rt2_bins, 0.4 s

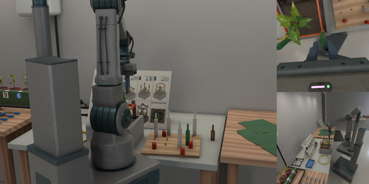R 333 230 1013, 1 0 -100, 40 -92 0, 24. Base. Camera -651 -845 1367, 69 69 -24, 70 -71 -3

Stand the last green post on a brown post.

0 165 94 133 128 128 128 198 128 128 128
